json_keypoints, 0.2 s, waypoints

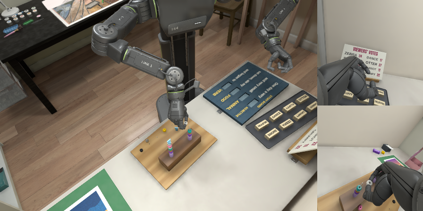R 602 -162 168, 14 24 -96, 86 -52 0, 5, tips 15 26 90, 15 50 92, 6 37 55, -8 35 49, -18 34 45. L 521 251 236, 62 -55 -56, -71 -70 -9, 12, tips 14 -22 90, 14 -57 92, 5 -36 62, -8 -34 56, -18 -33 50. Base. Camera 1081 -286 906, -64 5 -77, 23 97 -13
{"right": {"points": [585.0, -190.6, 282.9, 591.7, -155.8, 167.6, 613.0, -168.6, 167.7], "thumb": [14.6, 26.1, 89.9], "index": [15.2, 49.6, 91.5], "middle": [5.5, 37.5, 55.4], "ring": [-8.4, 35.5, 49.2], "little": [-18.3, 34.2, 45.1]}, "left": {"points": [447.2, 316.7, 303.3, 509.9, 239.3, 234.5, 532.5, 261.7, 237.3], "thumb": [14.2, -21.9, 90.4], "index": [14.2, -56.6, 91.9], "middle": [5.4, -36.4, 62.1], "ring": [-8.3, -33.7, 55.5], "little": [-17.5, -33.3, 50.1]}, "base": [0.0, 0.0, 0.000]}

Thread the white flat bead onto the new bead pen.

{"right": {"points": [590.0, -181.9, 277.4, 598.9, -148.5, 162.0, 616.8, -159.6, 162.2], "thumb": [14.7, 29.2, 89.1], "index": [15.5, 47.1, 90.3], "middle": [5.5, 37.5, 55.5], "ring": [-8.9, 34.8, 48.6], "little": [-18.1, 34.2, 45.3]}, "left": {"points": [447.0, 316.7, 303.4, 509.6, 239.2, 234.5, 532.6, 262.0, 237.4], "thumb": [13.9, -21.5, 90.5], "index": [14.2, -56.5, 91.8], "middle": [5.4, -36.4, 62.3], "ring": [-8.3, -33.6, 55.4], "little": [-17.5, -32.8, 50.4]}, "base": [0.2, -0.3, 0.000]}
